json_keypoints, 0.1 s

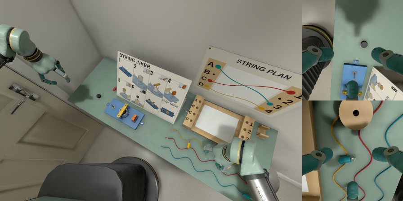R 297 -547 83, 0 1 -100, -62 79 0, 62, tips 0 -39 146, 34 20 147, -34 20 147. L 601 226 258, 0 0 -100, 98 21 0, 60, tips 0 38 146, 33 -19 146, -33 -19 147. Base. Camera 250 -300 793, 41 10 -91, 7 -99 -8
{"right": {"points": [296.6, -547.7, 203.3, 322.1, -579.1, 83.1, 271.4, -514.5, 83.6], "thumb": [0.0, -39.2, 146.4], "index": [33.7, 19.5, 146.7], "middle": [-33.7, 19.5, 146.7]}, "left": {"points": [601.0, 226.3, 378.5, 640.1, 234.8, 258.5, 561.9, 217.6, 258.5], "thumb": [0.0, 37.9, 146.3], "index": [32.9, -19.1, 146.4], "middle": [-33.0, -19.2, 146.6]}, "base": [0.0, 0.0, 0.000]}

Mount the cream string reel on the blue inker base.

{"right": {"points": [272.5, -600.3, 194.6, 296.2, -633.6, 74.5, 248.4, -566.9, 74.6], "thumb": [0.0, -39.3, 146.4], "index": [34.0, 19.2, 146.6], "middle": [-34.3, 19.5, 146.6]}, "left": {"points": [601.1, 226.3, 378.4, 640.2, 234.6, 258.4, 562.2, 217.5, 258.4], "index": [33.1, -19.6, 146.3], "middle": [-32.2, -18.6, 146.5]}, "base": [-0.1, 0.2, 0.000]}
